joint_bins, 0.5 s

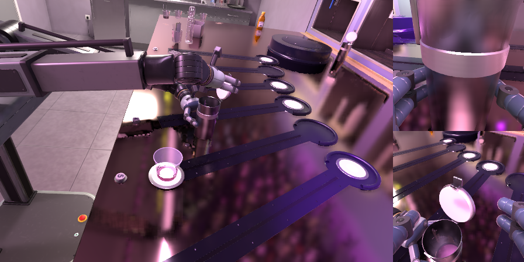R joints 6 100 225 59 -71 21, 803 -52 247, 49 76 -43, 84 -54 1, 94, tips 0 -56 146, 12 55 147, -12 55 147. L joints 3 77 214 88 -62 -11, 787 -7 59, 49 -86 -14, -87 -50 0, 71, tips 0 47 145, 12 -41 147, -12 -41 147. Torso joints 678. Camera 645 -759 555, 12 80 -58, 99 -6 13

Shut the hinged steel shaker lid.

104 126 150 112 135 140 192 128 128 128 128 128 128 128 128 128 128 128 128 128 128 128 113 128 128 128 128 128 128 128 128 128 128
